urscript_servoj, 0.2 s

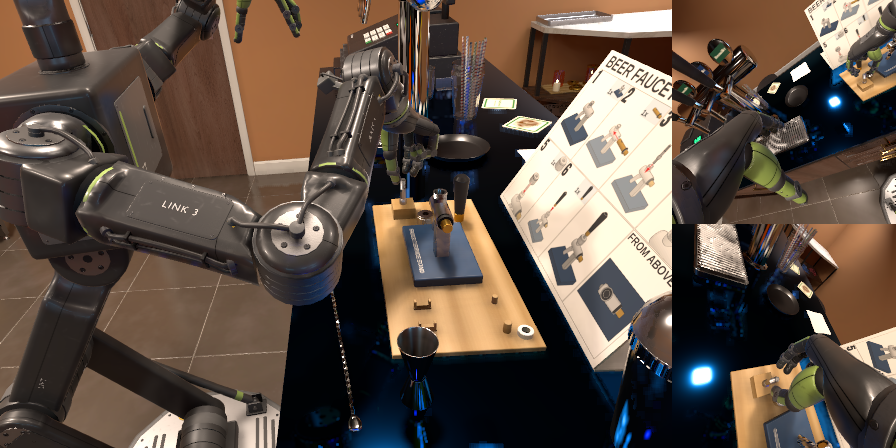R joints 73 26 -59 98 63 -80 22, 525 -27 1044, 0 0 -100, 75 66 0, 26, tips 15 26 124, 24 68 125, 7 66 126, -10 40 66, -22 39 60. L joints 117 67 -58 127 101 -110 61, 322 262 1250, 0 0 -100, -100 0 0, 96, tips 15 12 123, 21 -106 124, 4 -106 125, -13 -107 122, -28 -104 102. Torso joints 439. Base. Camera 329 -750 1406, 8 85 -53, 99 -14 -8
servoj([1.2797, 0.4550, -1.0337, 1.7065, 1.1010, -1.3961, 0.3794]) # right
rq_move(185) # right
set_thumb([0.015, 0.026, 0.124]) # right
set_index([0.024, 0.068, 0.125]) # right
set_middle([0.007, 0.066, 0.126]) # right
set_ring([-0.010, 0.040, 0.066]) # right
set_little([-0.022, 0.039, 0.060]) # right
servoj([2.0492, 1.1702, -1.0156, 2.2150, 1.7675, -1.9278, 1.0646]) # left
rq_move(0) # left
set_thumb([0.015, 0.012, 0.123]) # left
set_index([0.021, -0.106, 0.124]) # left
set_middle([0.004, -0.106, 0.125]) # left
set_ring([-0.013, -0.107, 0.122]) # left
set_little([-0.028, -0.104, 0.102]) # left
set_torso([0.439])
set_base([0.000, 0.000, 0.0000])

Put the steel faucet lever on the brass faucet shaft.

servoj([1.2589, 0.4599, -1.0414, 1.7124, 1.0879, -1.3791, 0.3751]) # right
rq_move(204) # right
set_thumb([0.015, 0.030, 0.124]) # right
set_index([0.024, 0.064, 0.125]) # right
set_middle([0.007, 0.061, 0.126]) # right
set_little([-0.021, 0.039, 0.060]) # right
